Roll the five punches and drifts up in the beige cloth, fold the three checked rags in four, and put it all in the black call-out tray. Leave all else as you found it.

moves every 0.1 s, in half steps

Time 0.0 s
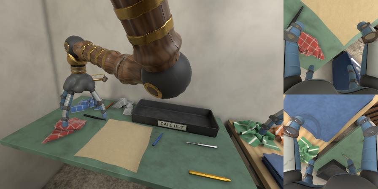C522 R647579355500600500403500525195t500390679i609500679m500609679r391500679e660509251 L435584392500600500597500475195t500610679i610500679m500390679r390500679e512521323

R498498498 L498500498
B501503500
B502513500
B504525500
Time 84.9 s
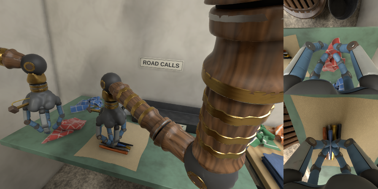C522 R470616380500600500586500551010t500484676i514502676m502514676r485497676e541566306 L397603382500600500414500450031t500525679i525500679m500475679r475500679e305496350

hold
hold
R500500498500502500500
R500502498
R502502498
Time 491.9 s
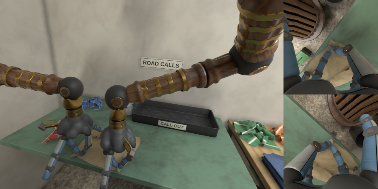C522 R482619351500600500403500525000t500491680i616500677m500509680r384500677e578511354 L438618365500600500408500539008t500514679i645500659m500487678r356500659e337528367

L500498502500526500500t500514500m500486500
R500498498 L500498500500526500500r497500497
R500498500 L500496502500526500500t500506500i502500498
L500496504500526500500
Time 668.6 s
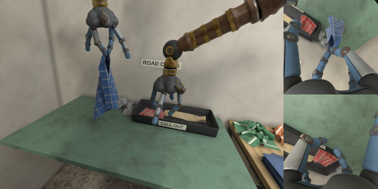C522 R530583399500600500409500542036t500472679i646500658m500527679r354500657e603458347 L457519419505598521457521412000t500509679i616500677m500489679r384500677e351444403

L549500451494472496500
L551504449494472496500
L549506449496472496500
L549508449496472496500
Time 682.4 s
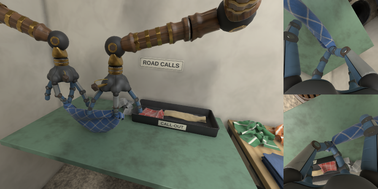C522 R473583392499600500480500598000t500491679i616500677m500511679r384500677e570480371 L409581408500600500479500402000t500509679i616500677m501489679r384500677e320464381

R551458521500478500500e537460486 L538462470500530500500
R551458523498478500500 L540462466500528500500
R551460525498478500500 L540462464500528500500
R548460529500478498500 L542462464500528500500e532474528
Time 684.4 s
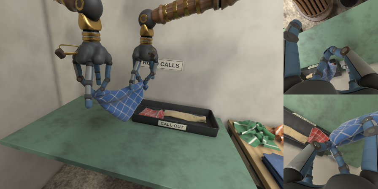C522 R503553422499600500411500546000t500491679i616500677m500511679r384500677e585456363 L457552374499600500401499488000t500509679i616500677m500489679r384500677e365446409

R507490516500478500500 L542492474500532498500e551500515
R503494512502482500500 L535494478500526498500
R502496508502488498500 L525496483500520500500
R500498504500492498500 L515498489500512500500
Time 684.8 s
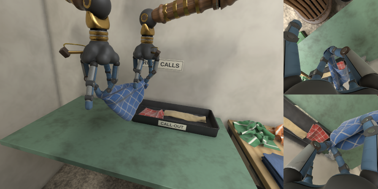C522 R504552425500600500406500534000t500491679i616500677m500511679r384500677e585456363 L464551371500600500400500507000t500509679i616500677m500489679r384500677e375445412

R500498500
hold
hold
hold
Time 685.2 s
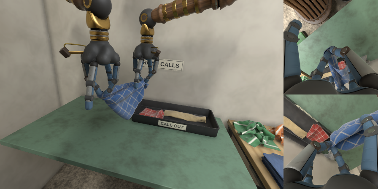C522 R504552425500600500406500534000t500491679i616500677m500511679r384500677e584456364 L464551371500600500400500508000t500509679i616500677m500489679r384500677e376446412

hold
hold
hold
hold
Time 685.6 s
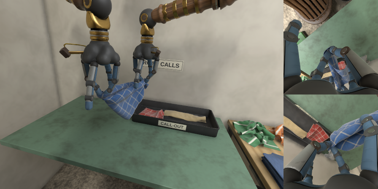C522 R504552425500600500406500534000t500491679i616500677m500511679r384500677e584456364 L464551370500600500400500507000t500509679i616500677m500489679r384500677e376446412

hold
hold
hold
hold
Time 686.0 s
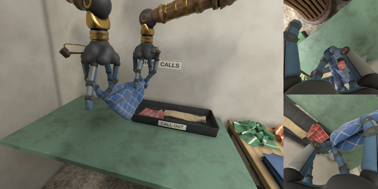C522 R504552425500600500406500534000t500491679i616500677m500511679r384500677e584456364 L464551370500600500400500507000t500509679i616500677m500489679r384500677e376446412

hold
hold
hold
hold
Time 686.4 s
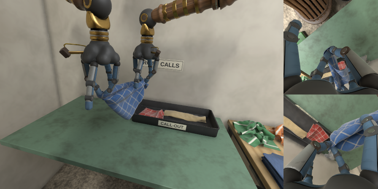C522 R504552425500600500406500534000t500491679i616500677m500511679r384500677e584456364 L464551370500600500400500507000t500509679i616500677m500489679r384500677e376446412

hold
hold
hold
hold
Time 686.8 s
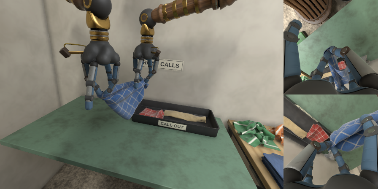C522 R504552425500600500406500534000t500491679i616500677m500511679r384500677e584456364 L464551370500600500400500507000t500509679i616500677m500489679r384500677e376446412

hold
hold
R500496492 L498488504502500498500
R501494486 L497478510502500496500
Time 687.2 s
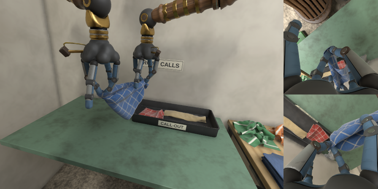C522 R504552425500600500406500534000t500491679i616500677m500511679r384500677e585456363 L464550372501600501400501507000t500509679i616500677m500489679r384500677e375445412

R501492478 L495464518504500492500
R504492470 L495454526507500488500
R504490468 L494450530507500486500e443468475
R504490468 L496450530507500486500
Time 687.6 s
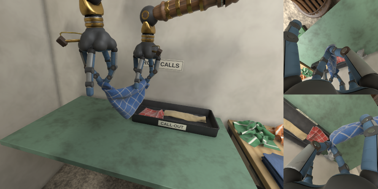C522 R505550419500600500406500534000t500491679i616500677m500511679r384500677e588455361 L463540378510599505401509508000t500509679i616500677m500489679r384500677e365439408

R504492468e511490491 L496450530509500488500
R504492468 L496450530509500488500
R504490470 L494450530507500486500
R504490470 L494450530507500486500
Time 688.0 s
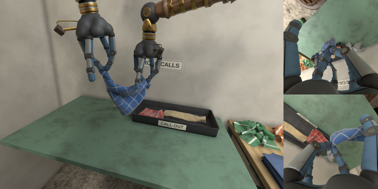C522 R506549413500600500406500534000t500491679i616500677m500511679r384500677e591452358 L462529385519598511402518508000t500509679i616500677m500489679r384500677e353434402

R504492468 L494450530509500488500e452484471
R504492468500500502500 L496450530509500488500e456484471
R506490468 L496450530507500486500e454492467
R504490468 L496450530507500486500e454492465
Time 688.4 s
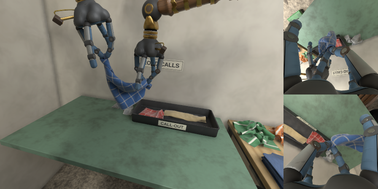C522 R507547406499600500406499534000t500491679i616500677m500511679r384500677e594451355 L462518393528595516404527510000t500508679i616500677m500489679r384500677e342430394

R504490468 L496450530509500488500e458498472
R504490470 L496452528509500488500e461504474
R503492476 L497462522507500490500e469504478
R503496482 L497474514504500492500e481504485
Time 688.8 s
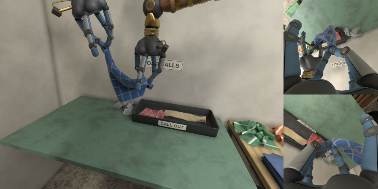C522 R507545401499600500406499534000t500491679i616500677m500511679r384500677e597449352 L461509399535591521407534512000t500508679i616500677m500489679r384500677e334429388

L500486506
hold
hold
R500498496
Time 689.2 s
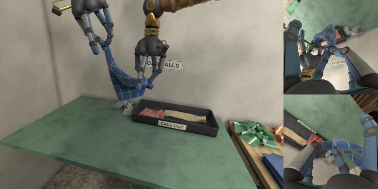C522 R507545400499600500406499534000t500491679i616500677m500511679r384500677e597449352 L461508399536591521407535512000t500508679i616500677m500489679r384500677e332429387

hold
hold
hold
hold
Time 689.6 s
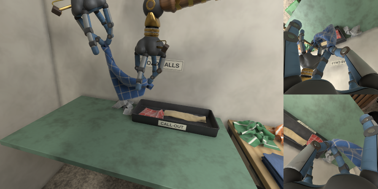C522 R507545400499600500406499534000t500491679i616500677m500511679r384500677e597449352 L461508399536591521407535512000t500508679i616500677m500489679r384500677e332429387

R500498498 L500500496
hold
hold
hold
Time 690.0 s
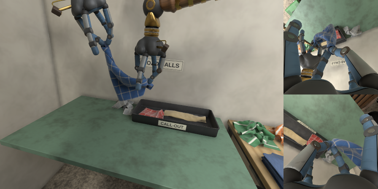C522 R507545400499600500406499534000t500491679i616500677m500511679r384500677e597449352 L461508399536591521407535512000t500508679i616500677m500489679r384500677e332429387

hold
L502498496
hold
Rt500508495i505500498m500487492r494500498
Rt500495498i518500490m500501497r481500490
Rt500485500i522500487m500512500r478500487
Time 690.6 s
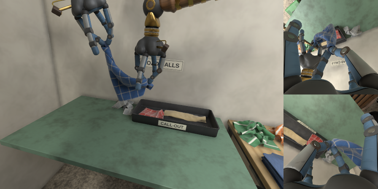C522 R507545400499600500406499534001t500490678i621500675m500511678r378500674e597449352 L461508399536591521407535512000t500508679i616500677m500489679r384500677e332429387

Rt500483501i521500486m500515501r478500485
Ri515500489m500515502
Rt500495500i510500492m500507501r491500492
Rt500499500
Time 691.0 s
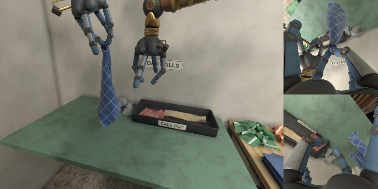C522 R507545400499600500406499534031t500474679i642500661m500525678r357500660e597449352 L461508399536591521407535512000t500508679i616500677m500489679r384500677e332429387

hold
Rr497500497
Rr497500497
Rr497500497
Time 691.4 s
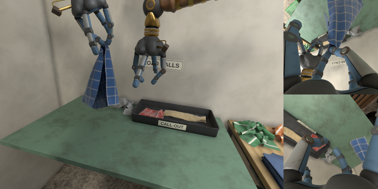C522 R507545400499600500406499534032t500474679i646500658m500526678r359500662e597449352 L461508399536591521407535512000t500508679i616500677m500489679r384500677e332429387

hold
Rr497500497
Rr494500494
R504498496t500497500m500504501
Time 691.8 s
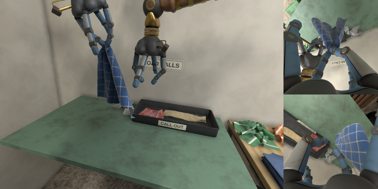C522 R507545400499600500406499534032t500474679i646500658m500526678r361500664e597449352 L461508399536591521407535512000t500508679i616500677m500489679r384500677e332429387

R513500491502498506500t500494500m500506501r493500494
R525500483503496512500t500495500m500506500
R538504474507496520500r497500497
R544508466509494527500t500499500r496500497e575538406
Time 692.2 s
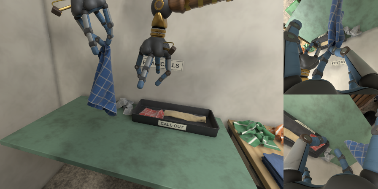C522 R512546397491600502406490531043t500469679i646500658m500531679r356500660e606453343 L460508399537591521407535512000t500508679i616500677m500489679r384500677e332429387

R534512466508494531500t500497500m500504500r497500497
R518516471508496531500m500503500
R507520478508496529500
R499524482508496529500t500499500
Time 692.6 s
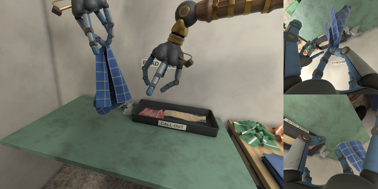C522 R516548392471595507408470527048t500466679i646500658m500534679r357500660e619465322 L461508399536591521407535512000t500508679i616500677m500489679r384500677e332429387

R497532482508498531500
R497538480508500531500e521582419
R499542478508498531500e512582421
R499542478508498529500
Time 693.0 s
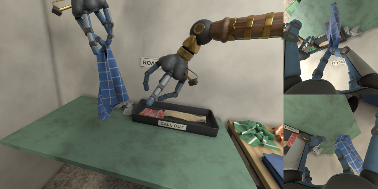C522 R515557388448584513419446522049t500466679i646500658m500535679r357500660e623483304 L461508399536591521407535512000t500508679i616500677m500489679r384500677e332429387

R499536482507500522500
R497526486505500514500
hold
hold
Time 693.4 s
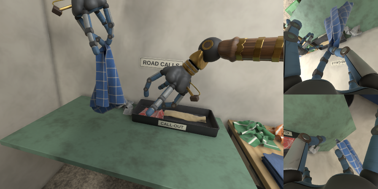C522 R514563385438577516426436519049t500466679i646500658m500535679r357500660e623494294 L461508399536591521407535512000t500508679i616500677m500489679r384500677e332429387

R498498500500500500500
hold
hold
hold
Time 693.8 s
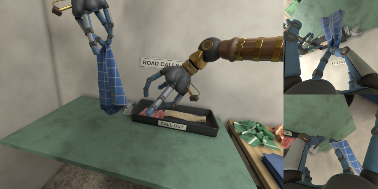C522 R514563385438576516426436519049t500466679i646500658m500535679r357500660e623494294 L461508399536591521407535512000t500508679i616500677m500489679r384500677e332429387

hold
R500500498 L498498498
hold
hold
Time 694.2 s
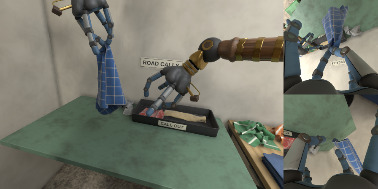C522 R514563385438577516426436519049t500466679i646500658m500535679r357500660e623494294 L461508399536591521407535512000t500508679i616500677m500489679r384500677e332429387

hold
hold
hold
hold
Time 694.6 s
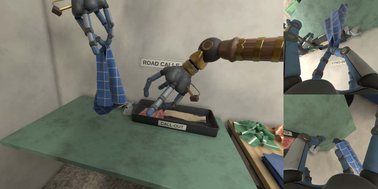C522 R514563385438577516426436519049t500466679i646500658m500535679r357500660e623494294 L461508399536591521407535512000t500508679i616500677m500489679r384500677e332429387

hold
hold
hold
hold
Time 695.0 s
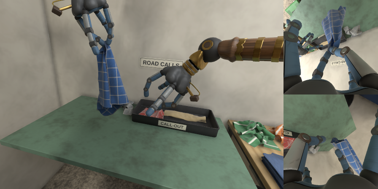C522 R514563385438577516426436519049t500466679i646500658m500535679r357500660e623494294 L461508399536591521407535512000t500508679i616500677m500489679r384500677e332429387

hold
hold
hold
hold
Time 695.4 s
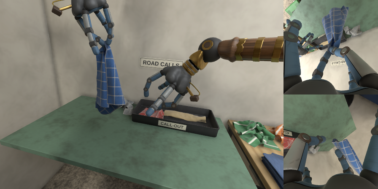C522 R514563385438577516426436519049t500466679i646500658m500535679r357500660e623494294 L461508399536591521407535512000t500508679i616500677m500489679r384500677e332429387

hold
hold
hold
hold
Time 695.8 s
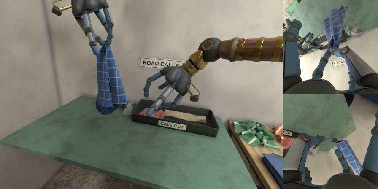C522 R514563385438577516426436519049t500466679i646500658m500535679r357500660e623494294 L461508399536591521407535512000t500508679i616500677m500489679r384500677e332429387

hold
hold
hold
hold
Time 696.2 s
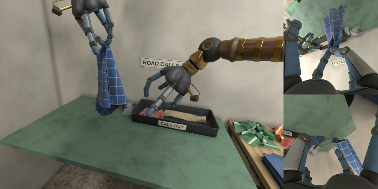C522 R514563385438577516426436519049t500466679i646500658m500535679r357500660e623494294 L461508399536591521407535512000t500508679i616500677m500489679r384500677e332429387

hold
hold
hold
hold
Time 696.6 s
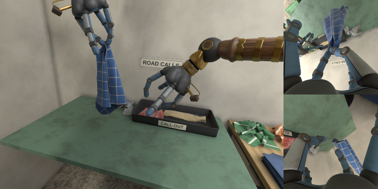C522 R514563385438577516426436519049t500466679i646500658m500535679r357500660e623494294 L461508399536591521407535512000t500508679i616500677m500489679r384500677e332429387

hold
hold
hold
hold
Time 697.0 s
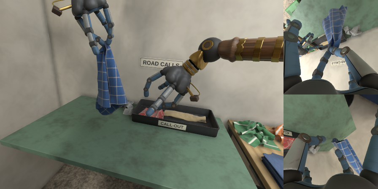C522 R514563385438577516426436519049t500466679i646500658m500535679r357500660e623494294 L461508399536591521407535512000t500508679i616500677m500489679r384500677e332429387

hold
hold
hold
hold
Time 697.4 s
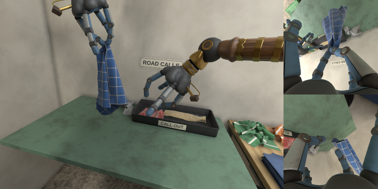C522 R514563385438577516426436519049t500466679i646500658m500535679r357500660e623494294 L461508399536591521407535512000t500508679i616500677m500489679r384500677e332429387

hold
hold
hold
hold
hold
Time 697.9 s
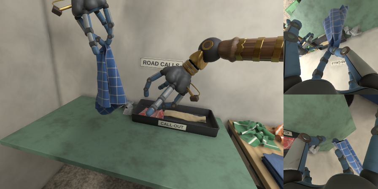C522 R514563385438577516426436519049t500466679i646500658m500535679r357500660e623494294 L461508399536591521407535512000t500508679i616500677m500489679r384500677e332429387

R498498498496504504500t500496500m500504500
R498500498492508508500t500490500m500510500
R498502500485512513500t500488500m500512500
R498504500481518517500
